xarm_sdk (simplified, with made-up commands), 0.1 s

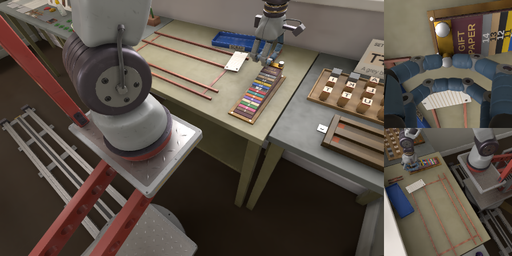R 748 -137 837, 1 -1 -100, -99 10 -1, 10, tips 18 -13 130, 18 13 131, -18 5 129, -18 -5 129. Base. Camera 174 -321 1225, 43 44 -78, 60 -79 -11
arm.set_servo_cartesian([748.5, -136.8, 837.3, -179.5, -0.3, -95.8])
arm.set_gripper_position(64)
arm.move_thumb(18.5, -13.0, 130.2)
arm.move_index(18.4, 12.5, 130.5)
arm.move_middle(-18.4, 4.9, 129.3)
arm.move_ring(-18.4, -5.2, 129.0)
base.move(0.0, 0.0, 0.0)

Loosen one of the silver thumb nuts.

arm.set_servo_cartesian([745.3, -136.5, 836.3, -179.5, -0.3, -85.8])
arm.set_gripper_position(0)
arm.move_thumb(18.4, 6.4, 116.5)
arm.move_index(18.4, -16.7, 108.7)
arm.move_middle(-18.4, -20.5, 108.5)
arm.move_ring(-18.4, 20.1, 108.2)
base.move(0.0, 0.1, 0.0)
